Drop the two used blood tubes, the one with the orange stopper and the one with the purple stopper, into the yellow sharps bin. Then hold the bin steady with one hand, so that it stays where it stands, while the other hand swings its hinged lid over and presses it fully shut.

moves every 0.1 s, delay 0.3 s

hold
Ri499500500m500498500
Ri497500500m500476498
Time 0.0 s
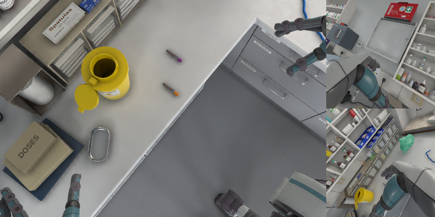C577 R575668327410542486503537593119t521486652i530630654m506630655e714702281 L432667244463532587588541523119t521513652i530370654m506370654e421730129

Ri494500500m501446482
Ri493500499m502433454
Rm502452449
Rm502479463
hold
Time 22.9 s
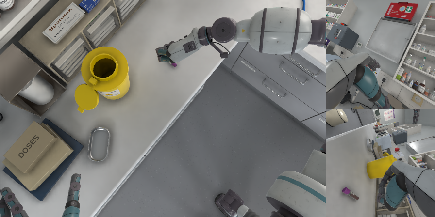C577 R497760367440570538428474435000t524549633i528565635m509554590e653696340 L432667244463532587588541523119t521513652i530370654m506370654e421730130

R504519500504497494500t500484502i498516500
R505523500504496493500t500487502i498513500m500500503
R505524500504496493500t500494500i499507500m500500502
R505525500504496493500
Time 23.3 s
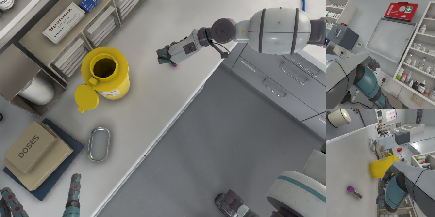C577 R499764367442572539429478433003t524541633i527575635m509554590e652696340 L432667244463532587588541523119t521513652i530370654m506370654e421730130

R506525500505496493500
R505522499504497494500
R504516499503498495500
R503511499502499496500
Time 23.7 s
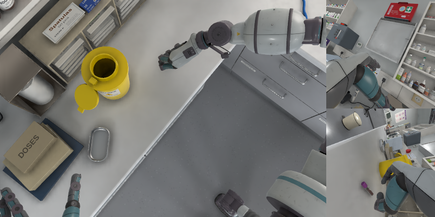C577 R501774367447574540431490428017t524532634i525585635m509554593e648693341 L432667244463532587588541523119t521513652i530370654m506370654e421730130

R501504500501499498500
hold
hold
R500501500
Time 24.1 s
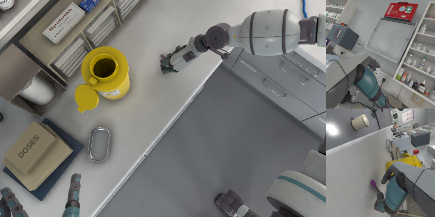C577 R502780367450576542433497426017t524532634i525585635m509554593e644690341 L432667244463532587588541523119t521513652i530370654m506370654e421730130

R500502500
R500504500
R500505500
R500506500
R500506500
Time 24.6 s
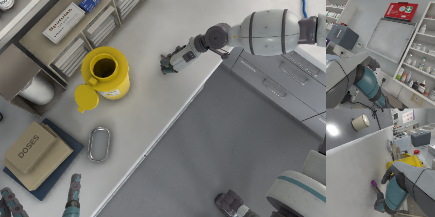C577 R502781367450576542433497425017t524532634i525585635m509554593e644690342 L432667244463532587588541523119t521513652i530370654m506370654e421730130

R500506500499500500500
R500505500
R500505501
R500505500
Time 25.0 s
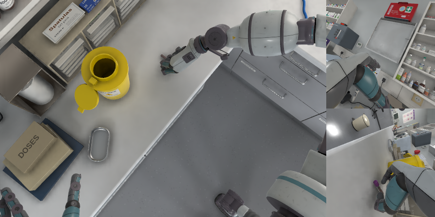C577 R502783367450576542433497425017t524532634i525585635m509554593e643692342 L432667244463532587588541523119t521513652i530370654m506370654e421730130

R500506500
R500500500
Rt501499500
Rt501499500
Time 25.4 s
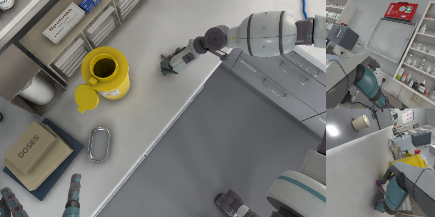C577 R502785367450576541433496426017t524532633i525585635m509554593e643693343 L432667244463532587588541523119t521513652i530370654m506370654e421730130

hold
hold
hold
R500502500t500502500i500498500
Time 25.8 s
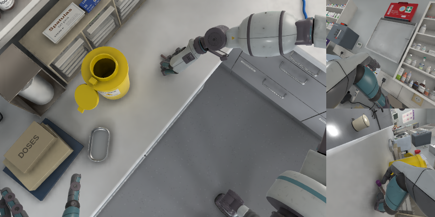C577 R502785367450576541433497425017t524532633i525585635m509554593e643693343 L432667244463532587588541523119t521513652i530370654m506370654e421730130

R500504500t500505500i501495500
hold
Ri501495500
Ri501495500
Ri500495500
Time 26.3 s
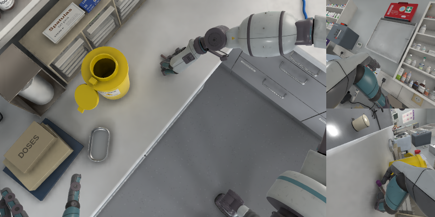C577 R502785367450576541433496426014t523534633i526583635m509554593e643693343 L432667244463532587588541523119t521513652i530370654m506370654e421730130

Rt500502500i500495500
Rt500503500i500495500
hold
Rt500503500i500495500
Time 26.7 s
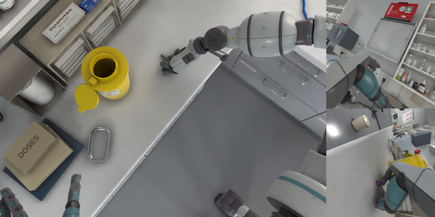C577 R502785367450576541433496426009t524537633i526578635m509554593e643693343 L432667244463532587588541523119t521513652i530370654m506370654e421730130

Rt500503500
Rt500503500i500496500
Rt500504500i500496500
Rt500504500i500496501
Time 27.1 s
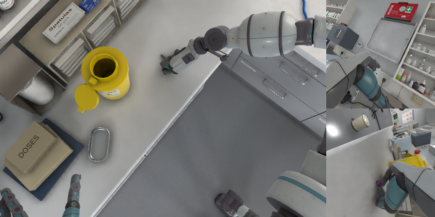C577 R502785367450576541433496426004t524540633i527574635m509554593e643693343 L432667244463532587588541523119t521513652i530370654m506370654e421730130

Rt500499500i500499501
Rt501501499i501498499m500500499
Rt501505497i501495497m500499496
Rt501508496i501493496
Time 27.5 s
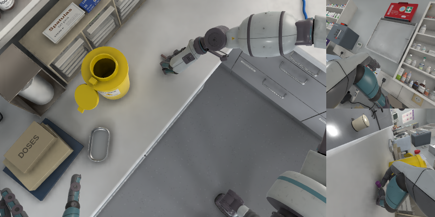C577 R502785367450576541433496426000t524543634i527572635m509554593e643693343 L432667244463532587588541523119t521513652i530370654m506370654e421730130

R501504501m500500496
Rt501507497i501493497m500500496
R501503501i501494498m500500496
R501500501t501505498i501495498m500500496
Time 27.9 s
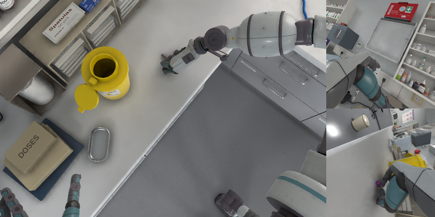C577 R502785367450576541433496426000t524543633i527571634m509554589e643693343 L432667244463532587588541523119t521513652i530370654m506370654e421730130

R501495501t501504499i501496499m500500496
R500490500t501503499m500500496
R498483499499501501500t500501499i500498499
R492474496495502502500i500499499m500501499
